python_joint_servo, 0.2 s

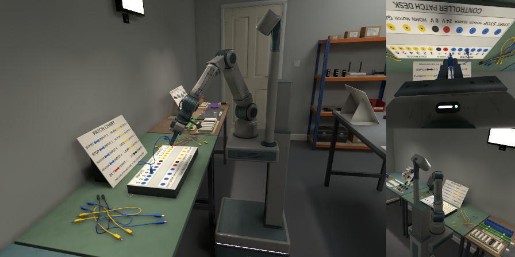R joints -51 24 8 106 -41 38 79, 423 423 189, 46 7 -88, -15 99 0, 11. Torso joints 519. Base. Camera 36 1477 639, 24 -92 -32, -97 -23 -5
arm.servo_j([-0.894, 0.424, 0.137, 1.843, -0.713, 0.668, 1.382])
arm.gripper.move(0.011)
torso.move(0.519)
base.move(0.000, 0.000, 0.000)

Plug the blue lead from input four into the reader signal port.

arm.servo_j([-1.144, 0.524, -0.024, 1.852, -1.040, 0.692, 1.896])
arm.gripper.move(0.000)
